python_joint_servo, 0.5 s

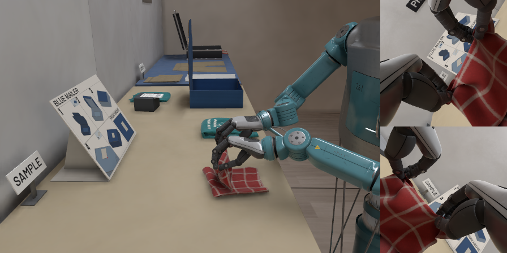R joints 43 19 -67 104 -31 -70 61, 567 -40 103, 64 -9 -76, 76 22 62, 0, tips 17 45 121, 21 58 125, 4 57 125. L joints 36 26 -49 100 -12 -36 37, 599 75 89, 64 -9 -76, -65 46 -60, 0, tips 17 -45 122, 16 -58 125, 4 -53 124. Torso joints 296. Base. Camera 750 882 503, -8 -94 -34, -100 9 -2
right.servo_j([0.755, 0.329, -1.164, 1.814, -0.540, -1.215, 1.070])
right.gripper.move(0.000)
right.move_thumb(0.017, 0.045, 0.121)
right.move_index(0.021, 0.058, 0.125)
right.move_middle(0.004, 0.057, 0.125)
left.servo_j([0.623, 0.454, -0.855, 1.753, -0.215, -0.630, 0.653])
left.gripper.move(0.000)
left.move_thumb(0.017, -0.045, 0.122)
left.move_index(0.016, -0.058, 0.125)
left.move_middle(0.004, -0.053, 0.124)
torso.move(0.296)
base.move(0.000, 0.000, 0.000)

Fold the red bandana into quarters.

right.servo_j([0.639, 0.357, -1.223, 1.868, -0.750, -1.238, 1.156])
right.move_thumb(0.019, 0.063, 0.112)
right.move_index(0.020, 0.040, 0.117)
right.move_middle(0.005, 0.049, 0.120)
left.servo_j([0.446, 0.434, -0.792, 1.812, -0.433, -0.557, 0.699])
left.move_thumb(0.019, -0.065, 0.111)
left.move_index(0.020, -0.038, 0.117)
left.move_middle(0.005, -0.047, 0.121)
